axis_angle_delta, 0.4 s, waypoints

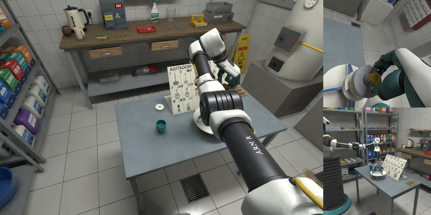R 560 -496 308, 0 1 -100, -54 -84 0, 21, tips 15 29 124, 24 64 125, 6 65 125, -10 43 56, -22 42 51. Base. Head -18 42. Camera 91 -30 733, 68 -23 -70, -31 -95 1

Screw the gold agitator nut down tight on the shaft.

position: 0.1 0.0 0.0; rotation: -0.03 -0.02 1.00 17.2; gripper: 2.6; thumb: 0.0 -0.3 0.0; index: 0.0 0.4 0.0; middle: 0.0 0.3 0.0; ring: 0.0 -0.1 0.1; little: 0.0 0.0 0.0
base: 0.0 0.0 0.0
